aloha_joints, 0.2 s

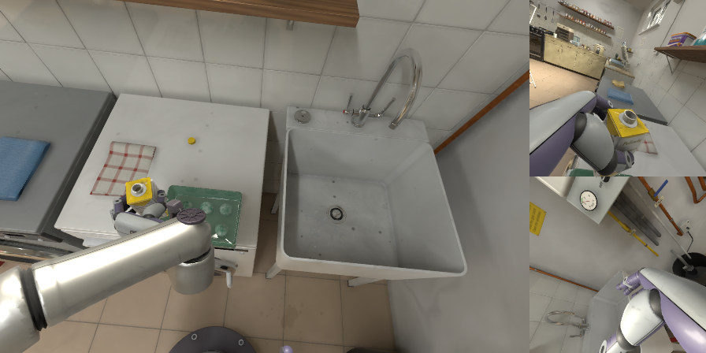R joints -58 -1 130 97 -83 35, 365 -159 1157, 98 17 -13, 11 -92 -39, 106, tips 16 -12 136, 28 115 137, 6 116 138, -18 116 134. L joints -22 32 96 99 -93 10, 516 290 1038, 70 45 -55, 53 -85 -2, 49, tips 18 -18 137, 25 -84 138, 6 -83 138, -15 -82 133. Camera 392 -26 1593, 46 12 -88, 37 -93 6
[-0.388, 0.551, 1.674, 1.734, -1.620, 0.177, 0.47, 0.018, -0.018, 0.137, 0.025, -0.084, 0.138, 0.006, -0.083, 0.138, -0.015, -0.082, 0.133, -1.020, -0.013, 2.265, 1.697, -1.456, 0.606, 1.00, 0.016, -0.012, 0.136, 0.028, 0.115, 0.137, 0.006, 0.116, 0.138, -0.018, 0.116, 0.134]

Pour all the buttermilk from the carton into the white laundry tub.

[-0.305, 0.564, 1.732, 1.746, -1.641, 0.283, 0.33, 0.021, -0.053, 0.128, 0.024, -0.066, 0.135, 0.005, -0.071, 0.135, -0.015, -0.078, 0.133, -1.020, -0.013, 2.265, 1.697, -1.456, 0.606, 1.00, 0.016, -0.012, 0.136, 0.028, 0.115, 0.137, 0.006, 0.116, 0.138, -0.018, 0.116, 0.134]
